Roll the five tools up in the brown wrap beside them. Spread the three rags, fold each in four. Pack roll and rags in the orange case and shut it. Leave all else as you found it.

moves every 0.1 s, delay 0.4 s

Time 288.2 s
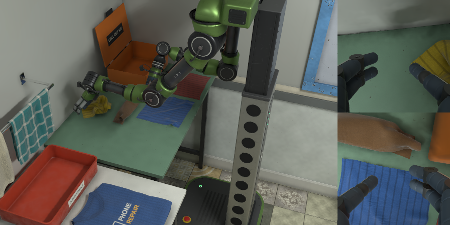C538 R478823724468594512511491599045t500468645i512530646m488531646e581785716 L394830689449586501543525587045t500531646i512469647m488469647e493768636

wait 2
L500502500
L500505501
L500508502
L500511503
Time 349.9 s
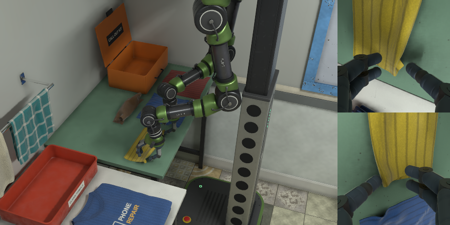C538 R497840663463592513413461531034t500474646i512525647m488525646e570757709 L480839614465593512589537474035t500527646i512474647m488474647e566755613

R499487516 L496492513504482495500
R500488520t500498500i500503500m500503500 L496494514504481495500t500502500i500497500m500498500
R501491524m500502500 L497496514504480495500
R502492527t500497500i500503500m500502500 L498497514504479495500t500503500i500498500m500498500
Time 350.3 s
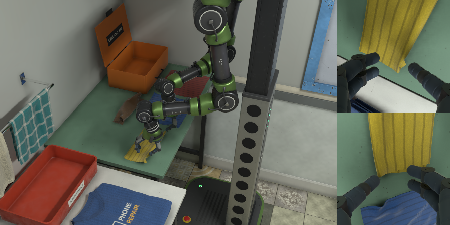C538 R498835665468594512412466532040t500471646i512528647m488528647e570757710 L478833616469595510594532489042t500530646i512471647m488471647e563755613

R502493529i500502500m500502500 L498498514504479495500
R503494530500500499500t500497500i500502500m500503500 L498498515504480495500i500498500m500498500
R503495531m500502500 L497498514504480495500
R504495531t500497500i500503500m500503500 L497498514504480495500t500502500i500498500m500498500
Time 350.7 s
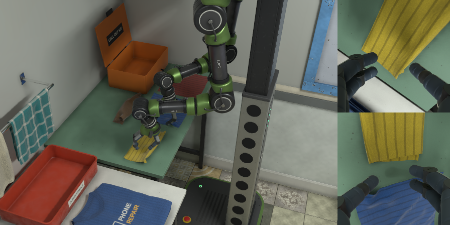C538 R497831672469595510411468532045t500469646i512531647m488531647e574758713 L477831622473596507595525516047t500532646i512468647m488469647e559756612

R504495531i500502500m500502500 L497498514504479495500m500498500
R504496531t500498500i500503500m500502500 L498498514504479495500t500502500i500498500m500498500
R505497531 L499499514504479495500m500498500
R505497531t500498500m500502500 L501500514503480495500t500502500i500498500m500498500
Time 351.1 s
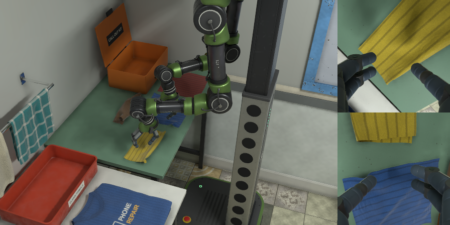C538 R498829682470595510411469532050t500466646i512533647m488533647e578758715 L476830626477597506591519537050t500534646i512467647m488467647e557756612

R506498531t500499500 L501501514502479495500
R507498530t500499500i500501500 L502501514502479495500m500498500
R508499530m500501500 L503502514502479495500i500499500m500499500
R509499531t500498500i500502500m500502500 L504503514501480495500t500501500i500498500m500499500
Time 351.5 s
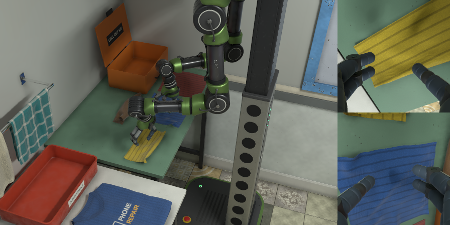C538 R500828694470595510411469532055t500464646i512536647m488535646e584758717 L475830632483598505577510563054t500536646i512465647m488465647e555757611

R508499531 L504503514501479495500m500499500
R508499529 L504503513501480495500t500502500
R507500525501501499500 L503502511501483496500m500499500
R505500519 L503502509501487497500
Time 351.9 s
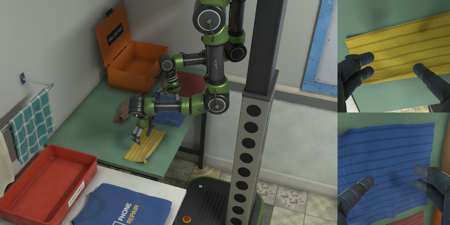C538 R502827704470595510411469532057t500463646i512536647m488536646e587757717 L475830636488599503561505579057t500537646i512464647m488463647e555757611

R503500511 L502501505501492498500
L501500502
hold
R501499500
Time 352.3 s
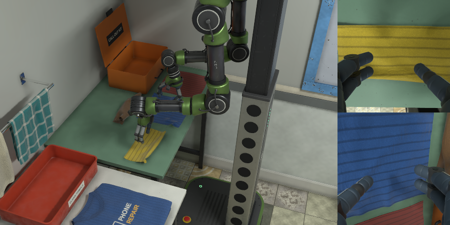C538 R504827715471595510411469533060t500461646i512538647m488538646e590757716 L477832641494600501539501592059t500539646i512462647m488463647e556757610

hold
hold
hold
hold
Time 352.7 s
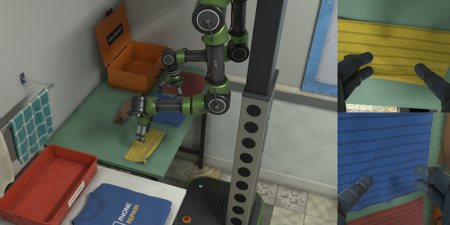C538 R505827717471595511411469533060t500461646i512538647m488538646e591757716 L477832642496600501534500594060t500539646i512462647m488463647e556757610

L501500499
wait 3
L500502500m500499500
L500506500499500499500t500501500i500498500m500498500
L500510500
L500513500499500498500t500502500i500498500m500498500
L500515500499500498500
L500516500498501498500t500502500i500498500m500498500
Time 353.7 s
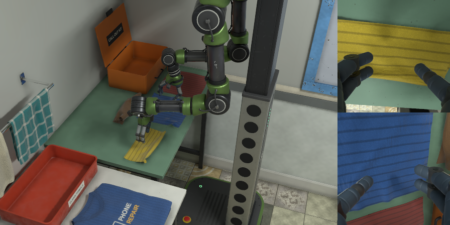C538 R505827717471595511411469533060t500461646i512538647m488538646e591757716 L477832642495600502535500594060t500539646i512462647m488462647e556757610

L500515500
L501513500499501499500
L501511501499500499500
L500509501
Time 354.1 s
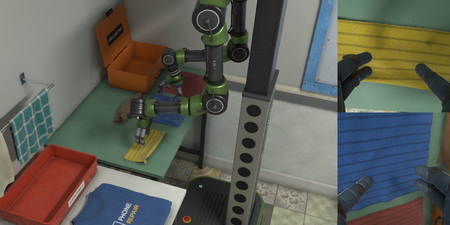C538 R505827717471595511411469533060t500461646i512538647m488538646e591757716 L476837642498600500535501594063t500541646i512461647m488461647e553757610

L500508500
L501507500
L501505500
L501504500
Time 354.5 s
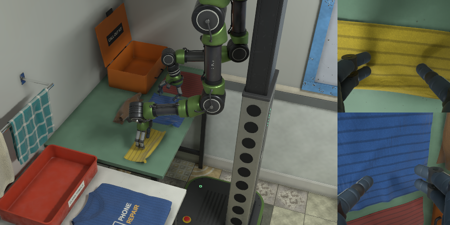C538 R505827717471595511411469533060t500461646i512538647m488538646e591757716 L476842642500600498535502594065t500542646i512459647m488459647e550757611

hold
hold
R500500499 Lt500501500
hold
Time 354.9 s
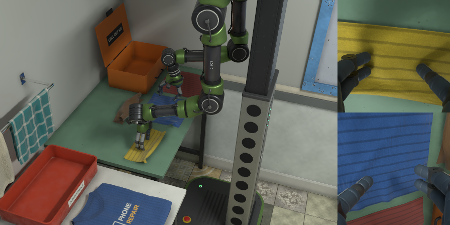C538 R505827717471595511411469533060t500461646i512538647m488538646e591757716 L476844642500600498535502594065t500542646i512459647m488459647e549757611

hold
Lt500496500i500504500m500504500
Lt500494500
Lt500483497i500513498m500513498
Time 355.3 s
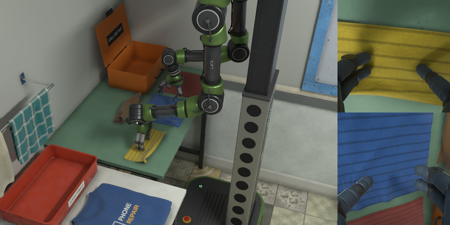C538 R505827717471595511411469533060t500461646i512538647m488538646e591757716 L476845642500600499535501594066t500542646i512459647m488459647e549757611

Lt500473493i500521496m500520496
Lt500473492i500522496m500522496
Lt500482495i500517497m500517497
Lt500495501i500508500m500508500
Lt500501503
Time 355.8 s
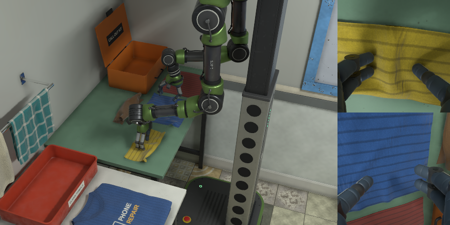C538 R505827717471595511411469533060t500461646i512538647m488538646e590757716 L476845642500600498535502594047t500531644i512467646m488467646e549757611

Lt500506504i500497502m500497502
Lt500512504i500491503m500491503
Lt500515504i500488503m500488503
Lt500512503i500488503m500489503
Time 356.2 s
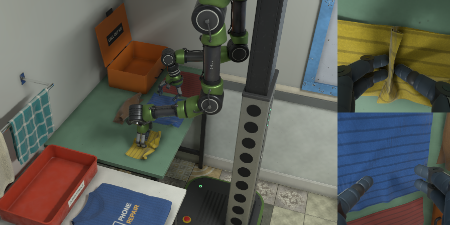C538 R505827717471595511411469533060t500461646i512538647m488538646e590757716 L476845642500600498535502594008t500511640i512486643m488486643e549757611

Lt500510502i500490502m500490502
Lt500508501i500492501m500492501
Lt500506501
Lt500498501i500502501m500502501
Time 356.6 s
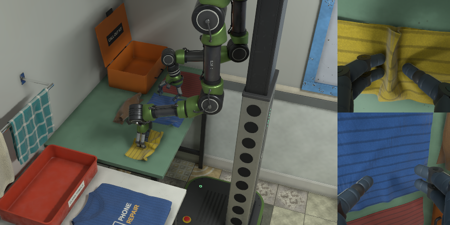C538 R505827717471595511411469533060t500461646i512538647m488538646e590757716 L476845642499600498535502594028t500523644i512478646m488478646e549757611

Lt500491498i500508498m500508498
Lt500481494i500516496m500516496
Lt500473489i500522493m500522493
Lt500481492
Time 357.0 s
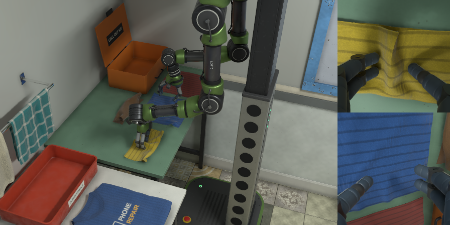C538 R505827717471595511411469533060t500461646i512538647m488538646e590757716 L476845642499600498535502594040t500529645i512471647m488471647e549757611

Lt500493499i500508499m500508499
Lt500500502i500503501m500503500
Lt500500502i500502501m500503500
Lt500497500i500504499m500505499
